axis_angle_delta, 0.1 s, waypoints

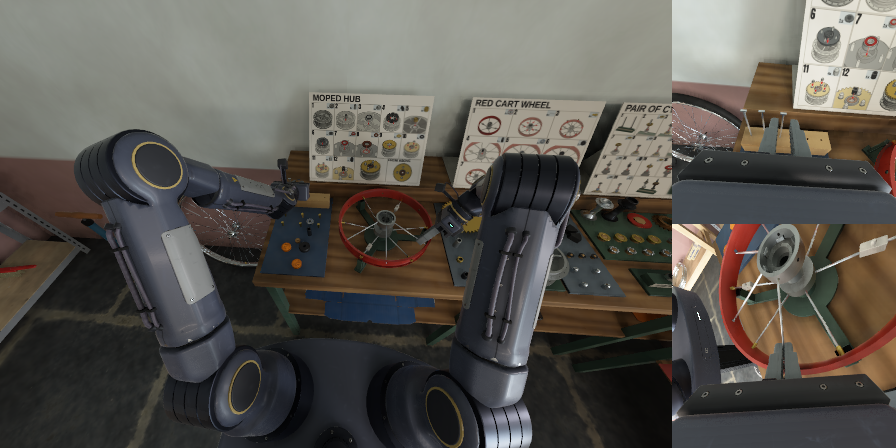R 477 -220 79, -21 58 -79, 82 -34 -47, 2. L 639 191 128, 86 0 -50, 1 -100 0, 16. Base. Head 5 52. Camera 48 7 679, 61 5 -79, 9 -100 0

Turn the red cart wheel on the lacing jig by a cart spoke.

right position: -0.1 0.1 -0.3; rotation: -0.50 -0.84 -0.21 19.1; gripper: 0.0
left position: 0.0 0.0 0.0
base: 0.0 0.0 0.0
head: -0.5 -0.1
